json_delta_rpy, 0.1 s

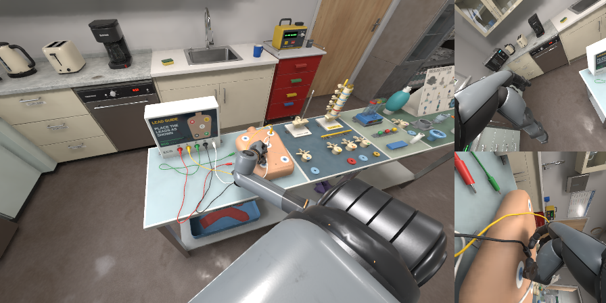R 421 -484 79, -24 -66 -71, 85 -50 17, 9, tips 17 29 108, 26 64 109, 6 44 74, -13 40 66. L 521 295 598, 0 0 -100, -100 0 0, 96, tips 17 13 122, 29 -106 123, 6 -107 125, -18 -107 121. Base. Head -36 47. Camera 114 -46 662, 55 -40 -74, -59 -81 0

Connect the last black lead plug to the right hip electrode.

{}
